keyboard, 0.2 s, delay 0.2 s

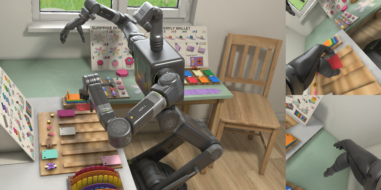R -309 806 1929, 0 100 0, -94 0 -33, 96, tips 15 -12 123, 21 106 124, 4 106 125, -13 107 122, -28 104 102. L -162 984 1547, 0 100 1, 25 1 -97, 52, tips 16 -13 125, 24 -80 126, 6 -80 125, -10 -43 55, -22 -42 51. Base. Camera 1060, 5 50 86, 99 -10 0

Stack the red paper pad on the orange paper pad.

L> a21 r3 w39 x15
